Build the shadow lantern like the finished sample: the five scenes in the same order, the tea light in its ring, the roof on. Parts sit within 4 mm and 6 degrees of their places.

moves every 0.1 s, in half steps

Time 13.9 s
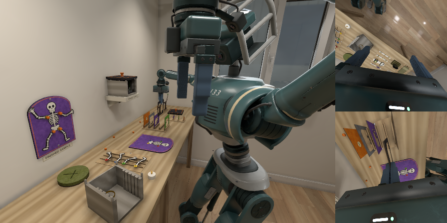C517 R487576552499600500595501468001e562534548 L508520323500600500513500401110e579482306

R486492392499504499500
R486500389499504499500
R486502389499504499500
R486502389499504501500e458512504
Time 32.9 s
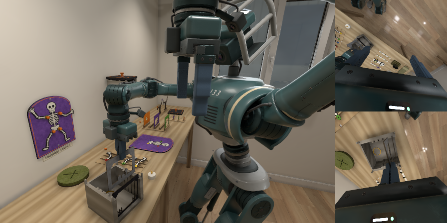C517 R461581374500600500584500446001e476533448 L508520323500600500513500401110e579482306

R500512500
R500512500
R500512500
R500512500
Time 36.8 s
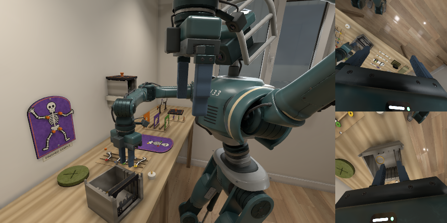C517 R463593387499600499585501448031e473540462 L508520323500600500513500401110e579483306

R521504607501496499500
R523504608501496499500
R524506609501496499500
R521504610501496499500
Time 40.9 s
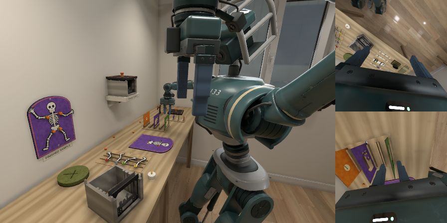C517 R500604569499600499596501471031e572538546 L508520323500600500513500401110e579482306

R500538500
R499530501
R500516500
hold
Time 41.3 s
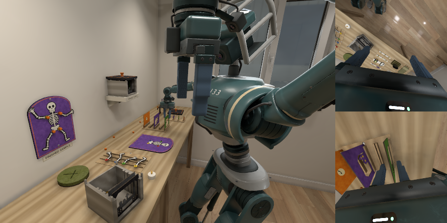C517 R500611569499600499596501471031e570538546 L508520323500600500513500401110e579482306

hold
R500500500500500500470
hold
hold
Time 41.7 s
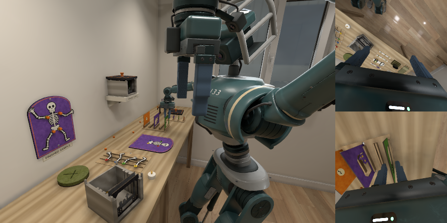C517 R500611569499600499596501471019e570538546 L508520323500600500513500401110e579482306

hold
hold
hold
hold
hold
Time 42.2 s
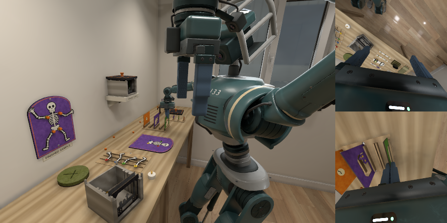C517 R500611569499600499596501471001e570538546 L508520323500600500513500401110e579482306

R501478501
R500452500e508502497
R500426497e510500495
R498408493e508498497 Le500500500
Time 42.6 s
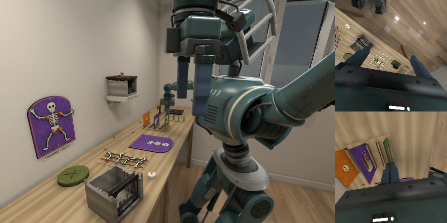C517 R500602569499600499596501471001e572538546 L508520323500600500513500401110e579482306

R495398479e506494497
R491402462e497498500
R485416437500502500500
R480436416500504500500
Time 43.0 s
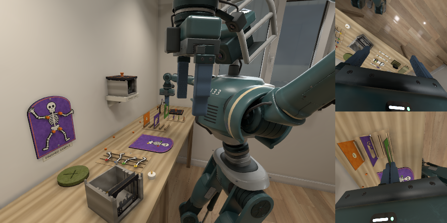C517 R499582561499600500596501470001e572537546 L508520323500600500513500401110e579482306

R478462400499506499500
R475482392
R473494388499504499500
R474498389500504500500e456504509
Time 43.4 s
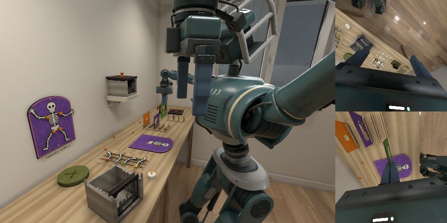C517 R494576539499600500594501467001e567536547 L508520323500600500513500401110e579482306

R476500388500506500500e448504509
R474502389e437504510
R474502389497504500500
R474500389497506500500
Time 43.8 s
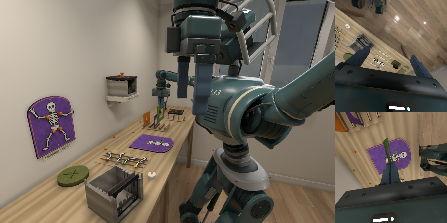C517 R489576516499600500593501464001e555537549 L508519323500600500513500401110e579482306

R476500388
R476500388499504499500
R474502389500506500500
R473500391500506500500
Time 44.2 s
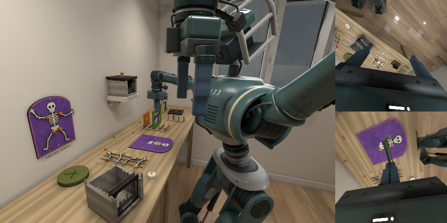C517 R484576492500600500592500461001e532537547 L508520323500600500513500401110e579482306

R474500389499506501500
R474500389e385500448 Le501500501
R476500391499504499500e387498436
R476500391499506499500e394494426
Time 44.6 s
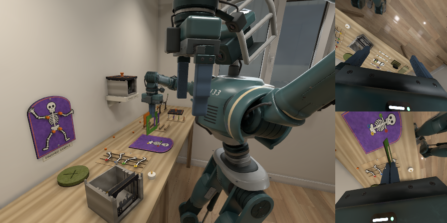C517 R478576469500600500591500458001e507538536 L508520323500600500513500401110e580482306

R474502389
R474500389499504501500
R474500389500506500500
R474500389
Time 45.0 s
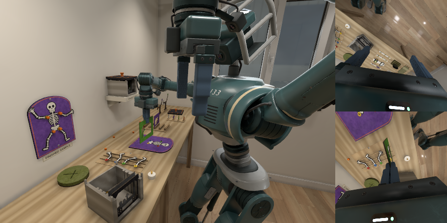C517 R473576446500600500589500454001e488537518 L508520323500600500513500401110e579482306

R474500389499504501500
R476500391499504501500
R476500391499506501500e459488397
R476500391e468488397
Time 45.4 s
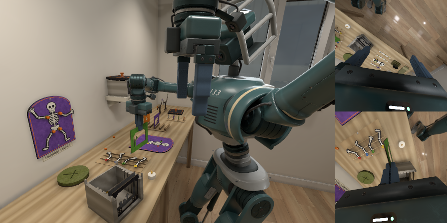C517 R468576423500600500587500451001e476536496 L508520323500600499513500401110e579482306

R474500389499504501500e476490396
R474500389500504500500e485490393
R473500391500506500500
R473500391
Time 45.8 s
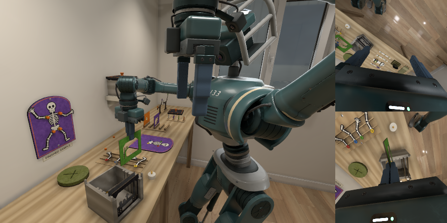C517 R463576399501600501585500448001e473534472 L508520323500600500513500401110e579483307

R475504398499504501500
R478510409
R483512430
R487514452
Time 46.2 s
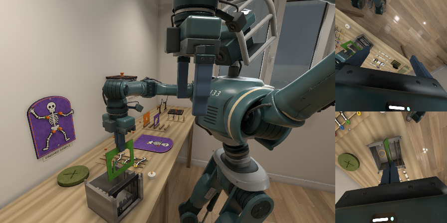C517 R458578380500600501584500446001e475534452 L508520323500600500513500401110e579483307

R491510478
R495504493
hold
hold
R500502500
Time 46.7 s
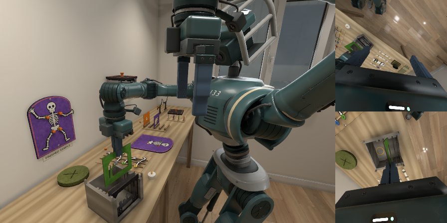C517 R457579377500600500584500446001e476534449 L508520323500600500513500401110e579483307

R499506499
R497510497
R497512497
R500512500
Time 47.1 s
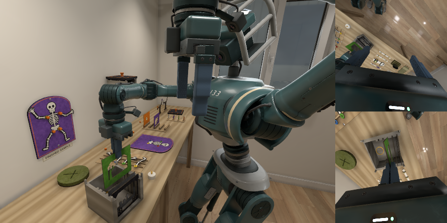C517 R457581376500600500584500446001e476535448 L508520323500600500513500401110e579483307

R500512500
R500512500
R500512500
R500512500
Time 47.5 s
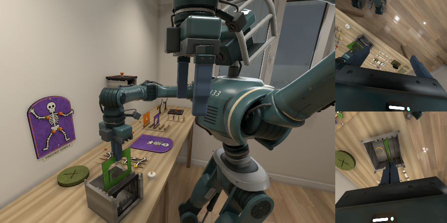C517 R457584376500600500584500446001e476537449 L508520323500600500513500401110e579483307

R500512500
R500512500
R500510500
R500510500
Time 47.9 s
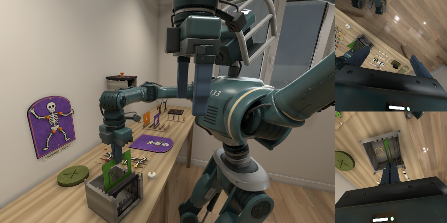C517 R457586376500600500584500446001e476538449 L508520323500600500513500401110e579483307

R500508500
R500506500
hold
hold
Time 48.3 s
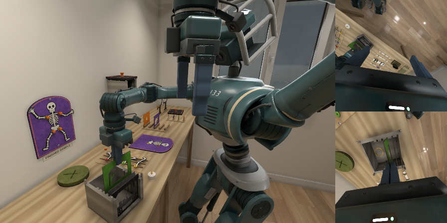C517 R457587376500600500584500446001e476539449 L508520323500600500513500401110e579483307

R500502500
R501520501499500501500e499504510
R501542501e499518510
R500562500497500500500e499530504
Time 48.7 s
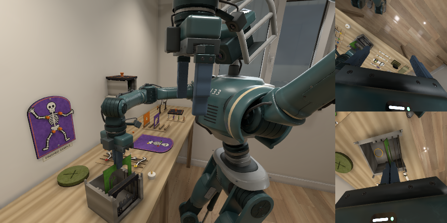C517 R457593377499600499584500446001e476540450 L508519323500600500513500401110e579482306

R500574500e500534503
R500568500e501534499
R500554500
R500538500
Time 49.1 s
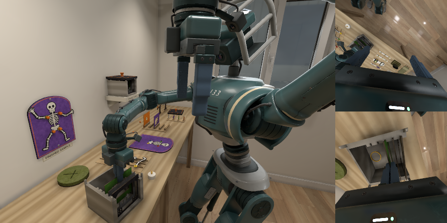C517 R457606377500600499584500446001e476547450 L508519323500600500513500401110e579482307

R500526500
R500512500
hold
R500500500
hold
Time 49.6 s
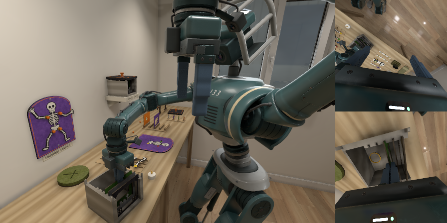C517 R457609377500600499584500446001e476549450 L508520323500600500513500401110e579482307

R500500500500500500510
R500500500500500500508
hold
hold
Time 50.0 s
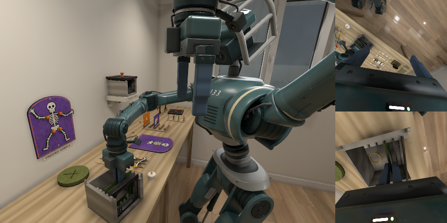C517 R457609377500600499584500446009e476549450 L508520323500600500513500401110e579482307

hold
hold
R500478500
R501454501500500500522
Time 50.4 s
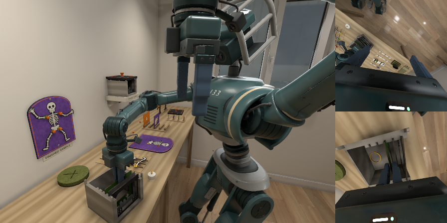C517 R457606377500600499584500446009e476549450 L508520323500600500513500401110e579482307

R502436510
R502434521
R504450542
R507472566500498500500e486482571
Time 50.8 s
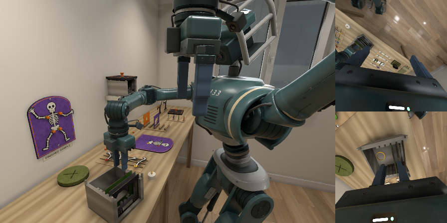C517 R458594383499600498584500446031e474543455 L508520323500600500513500401110e579482307

R509492590500496500500
R511500603501496499500
R513504610501496499500
R513504610501496499500
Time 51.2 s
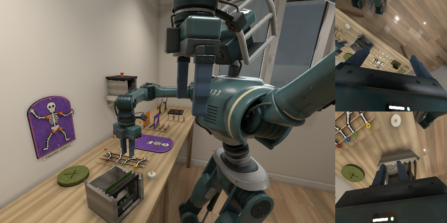C517 R460594405499600498586500449031e473542477 L508520323500600500513500401110e579482306

R513506610501496499500e517500611
R513506610501496499500
R511504611501494499500
R511504611
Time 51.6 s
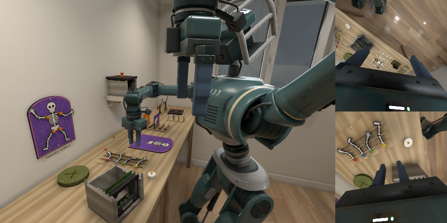C517 R463595428499600499588500452031e478543499 L508520323500600500513500401110e579482306

R511504611500496500500
R513504610500496500500
R513502610501496499500
R513502610501496499500e571488588
